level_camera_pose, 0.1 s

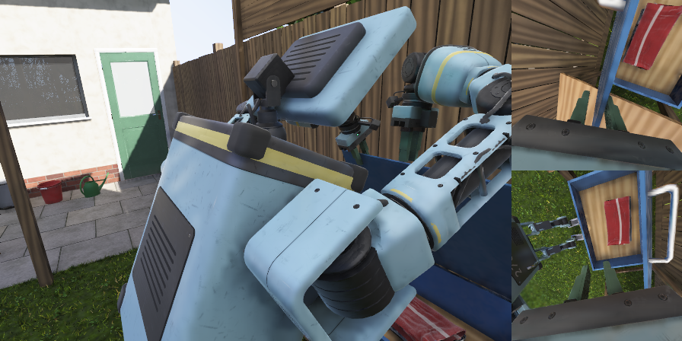R 368 194 706, -12 99 -7, 87 13 48, 25. L 348 260 964, 42 88 23, -77 48 -42, 27. Base. Camera 776, -2 28 96, 100 6 0
R592548427488599493587513548025 L587565491542588523423548458027 B500500500

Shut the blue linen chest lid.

L582568488544587523424549458024
